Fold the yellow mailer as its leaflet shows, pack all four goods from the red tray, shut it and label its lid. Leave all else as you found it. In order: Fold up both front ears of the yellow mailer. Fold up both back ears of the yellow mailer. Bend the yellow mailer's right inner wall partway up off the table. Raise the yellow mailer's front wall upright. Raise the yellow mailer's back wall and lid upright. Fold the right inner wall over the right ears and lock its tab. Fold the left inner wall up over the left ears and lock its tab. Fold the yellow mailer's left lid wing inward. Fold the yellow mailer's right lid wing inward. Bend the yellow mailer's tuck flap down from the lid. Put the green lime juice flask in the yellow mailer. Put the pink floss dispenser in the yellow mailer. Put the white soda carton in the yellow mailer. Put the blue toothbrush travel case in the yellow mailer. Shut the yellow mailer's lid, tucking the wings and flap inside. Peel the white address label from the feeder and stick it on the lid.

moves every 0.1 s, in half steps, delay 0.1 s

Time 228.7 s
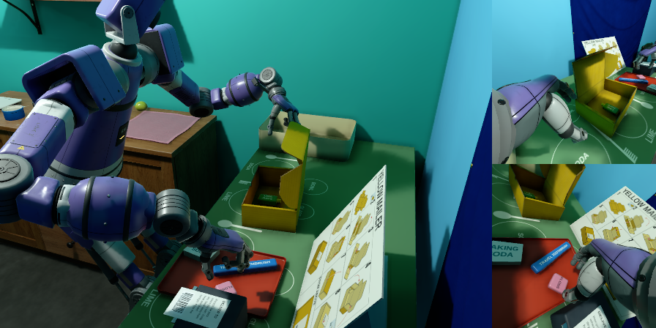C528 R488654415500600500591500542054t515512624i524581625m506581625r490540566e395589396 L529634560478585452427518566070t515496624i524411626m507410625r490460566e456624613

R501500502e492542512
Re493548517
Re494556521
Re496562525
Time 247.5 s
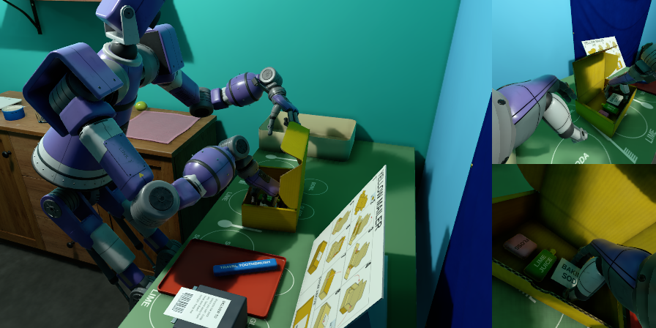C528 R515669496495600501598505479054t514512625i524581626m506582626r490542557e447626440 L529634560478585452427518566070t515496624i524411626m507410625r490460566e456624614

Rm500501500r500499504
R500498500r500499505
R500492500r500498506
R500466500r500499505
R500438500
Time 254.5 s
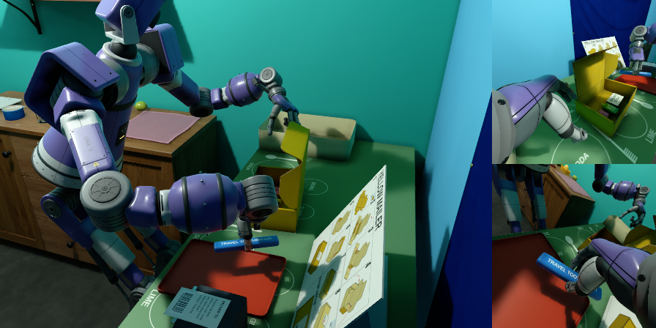C528 R500651443500600500486500599023t515528624i523566625m506566625r490543556e436603409 L529634560478585452427518566070t515496624i524411626m507410625r490460566e456624613

R503480521
hold
R500500500
hold
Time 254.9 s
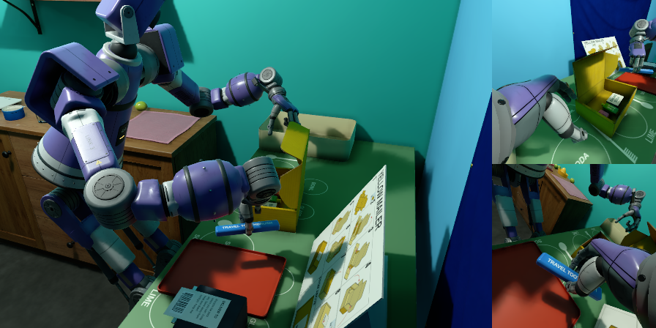C528 R501648447500600500486500599023t515528624i523566625m506566625r490543556e437602410 L529634560478585452427518566070t515496624i524411626m507410625r490460566e456624613

R500500503500504500500
R502498517500516500500
R502496533500530500500
R502496541500536500500
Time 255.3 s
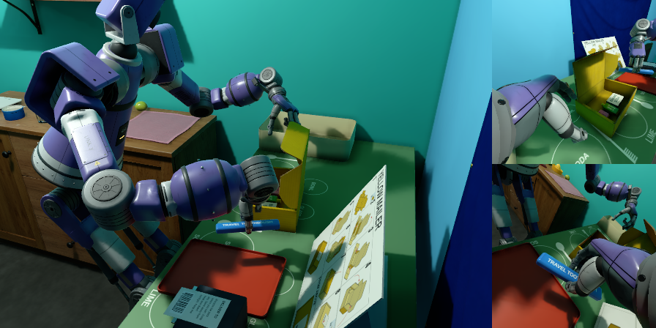C528 R501647451500600500498500600023t515528624i523566625m506566625r490543556e435603409 L529634560478585452427518566070t515496624i524411626m507410625r490460566e456624613

R501498544500538500500
R503496543500538500500
R503496543500538500500
R503496543502538499500
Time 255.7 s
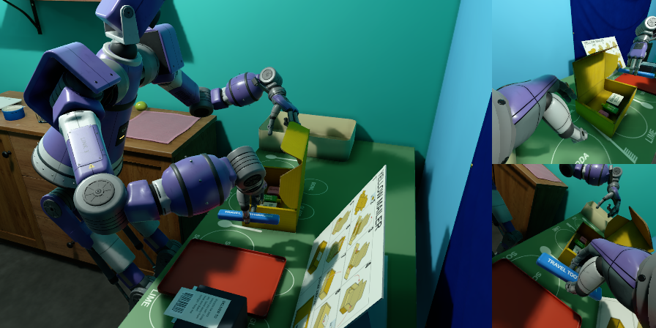C528 R501646460499600500526500597023t515528624i523566625m506566625r490543556e431605408 L529634560478585452427518566070t515496624i524411626m507410625r490460566e456624613

R501496544502538499500
R503496543500538500500e496500498
R502498541500536500500
R504496541500538500500
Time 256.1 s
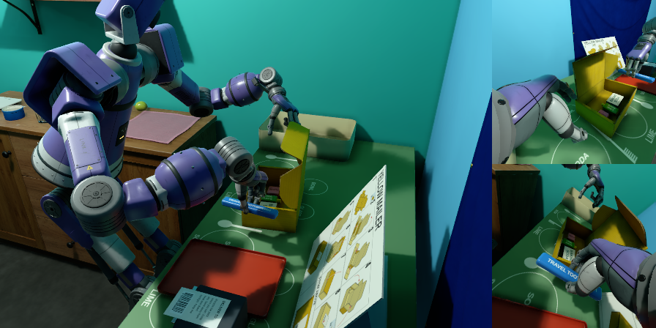C528 R502646470500600500552500585023t515528624i523566625m506566625r490543556e430605408 L529634560478585452427518566070t515496624i524411626m507410625r490460566e456624613

R504496541500538500500
R507496542502538499500
R507498542502538499500
R507498542501538502500
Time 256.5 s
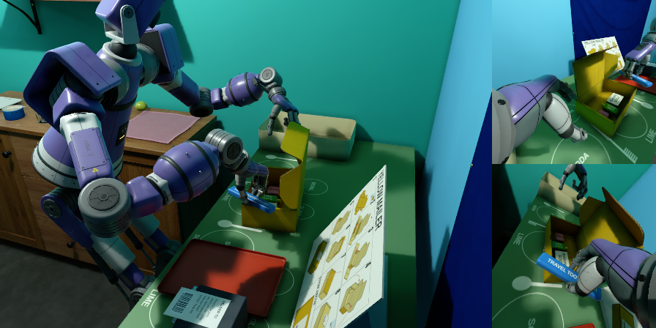C528 R503645479500600500574500567023t515528624i523566625m506566625r490543556e433609411 L529634560478585452427518566070t515496624i524411626m507410625r490460566e456624613

R509498540501538502500
R512498540500538500500
R514500541500538500500
R516498539500538500500
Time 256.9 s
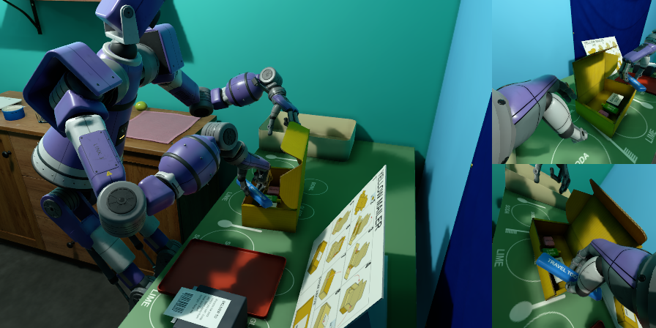C528 R506645487500600501590500544023t515528624i523566625m506566625r490543556e439615419 L529634560478585452427518566070t515496624i524411626m507410625r490460566e456624613

R517498541500538500500
R519500539500538500500
R523502538500538500500
R525500537499536498500
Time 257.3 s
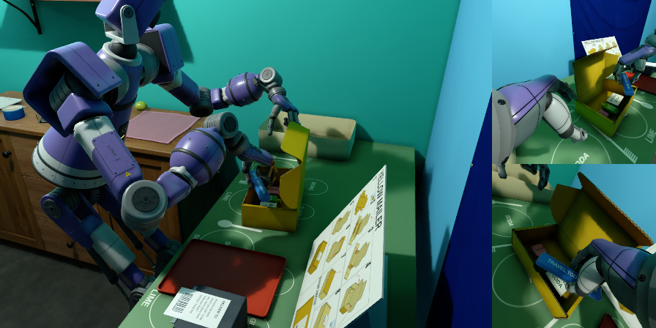C528 R510645496500600501599500517023t515528624i523566625m506566625r490543556e446620431 L529634560478585452427518566070t515496624i524411626m507410625r490460566e456624613

R526502539497538500500
R526506539498538501500
R526514536500536500500e532508560
R521540530500530500500e515512548
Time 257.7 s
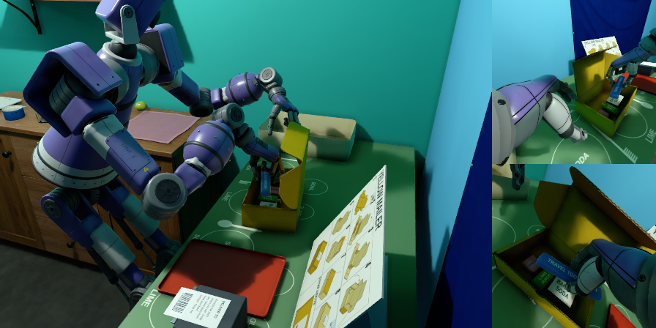C528 R516646504499600500599501489023t515528624i523566625m506566625r490543556e454623445 L529634560478585452427518566070t515496624i524411626m507410625r490460566e456624614

R516564521499522498500
R508568512499512498500
R501560504
R498550501
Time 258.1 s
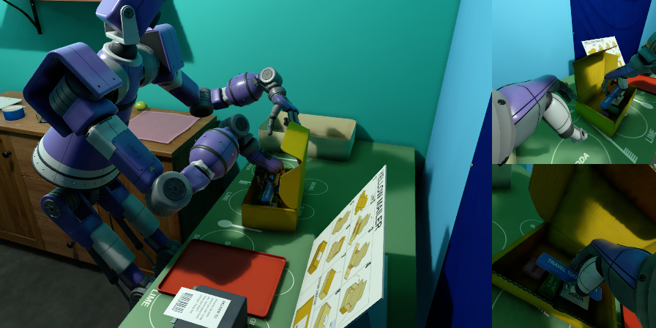C528 R518660507499600500598500478023t515528624i523566625m506566625r490543556e452627451 L529634560478585452427518566070t515496624i524411626m507410625r490460566e456624614

R500536500502500499500
R500522500
hold
hold
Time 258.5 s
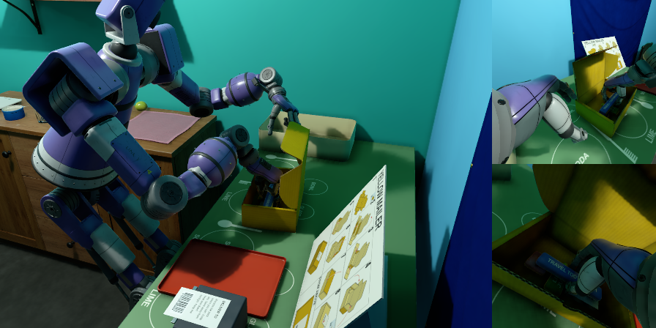C528 R518665507500600500598500478023t515528624i523566625m506566625r490543556e450629451 L529634560478585452427518566070t515496624i524411626m507410625r490460566e456624614

hold
Rt501506499i500496499m500497499
Rt499500500i500499500m500499500
Rt500499500i500501500m500501500
Rt500499500i500502500m500502500
Rt500499500i500503500m500503500
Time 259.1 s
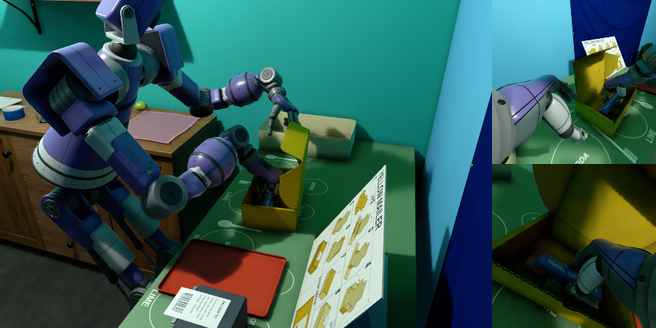C528 R518665507500600500598500478027t515526624i523567626m506568625r490543556e450629451 L529634560478585452427518566070t515496624i524411626m507410625r490460566e456624613

Rt500498500i500503500m500503500
Rt500492500i500508500m500508500r500499504
Rt500487500i500513500m500513500r500499505
Rt500483500i500516500m500516500r500499505
